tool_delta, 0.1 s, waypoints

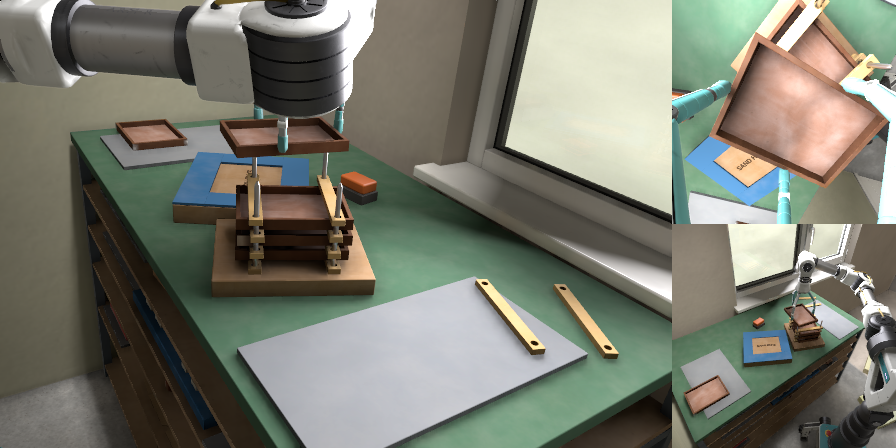R -44 274 896, 1 100 1, -93 1 -36, 144, tips 0 -74 201, 69 40 200, -70 41 200. Base. Camera 1290, 4 44 90, 100 -8 0

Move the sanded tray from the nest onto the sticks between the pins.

R546498499499501520485t500505501i476494502m524494502 B500500500
